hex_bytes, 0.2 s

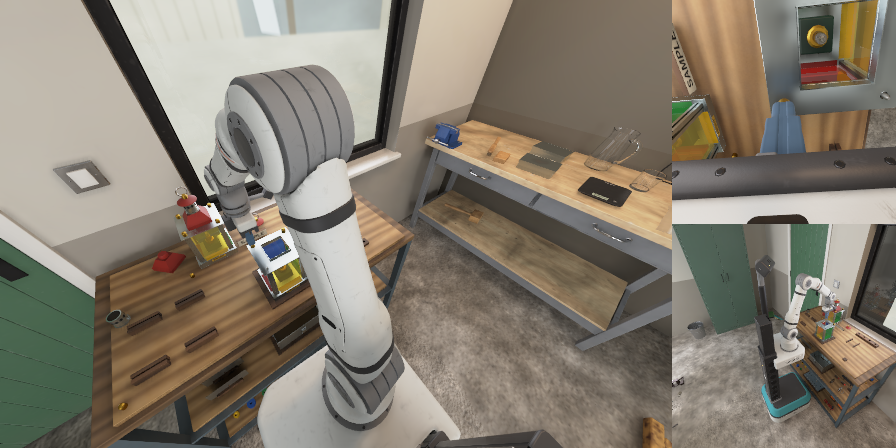R -257 506 448, 0 100 1, 59 1 -81, 0. Base. Camera 706, 0 70 72, 100 0 0

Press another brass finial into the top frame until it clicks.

72681375680E8247ABB58800800800
